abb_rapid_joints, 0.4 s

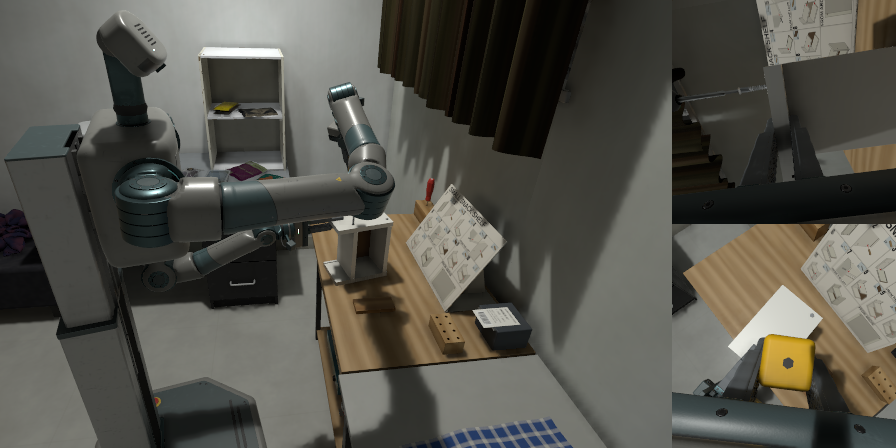R joints 86 4 -68 90 -112 97 -132, 648 122 412, 33 20 -92, 54 -84 0, 42. L joints -10 -7 -7 122 -17 -23 98, 612 168 216, 100 1 0, 0 0 -100, 16. Torso joints 758. Base. Camera 133 -974 909, 33 80 -50, 93 -36 4
T_ROB_R: MoveAbsJ [86.4,4.0,-67.8,90.4,-111.9,97.5,-132.3], vmax, fine, tool0;
T_ROB_R: g_MoveTo 41.8;
T_ROB_L: MoveAbsJ [-9.9,-6.5,-7.3,121.9,-17.3,-22.6,98.3], vmax, fine, tool0;
T_ROB_L: g_MoveTo 15.6;
Set_torso [757.9];
Set_base [0.0,0.0,0.0];

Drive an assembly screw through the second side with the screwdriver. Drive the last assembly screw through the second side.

T_ROB_R: MoveAbsJ [85.7,4.3,-68.3,91.0,-112.4,96.9,-132.0], vmax, fine, tool0;
T_ROB_R: g_MoveTo 31.8;
T_ROB_L: MoveAbsJ [-10.1,-6.7,-7.1,121.6,-17.3,-21.6,98.6], vmax, fine, tool0;
T_ROB_L: g_MoveTo 0.0;
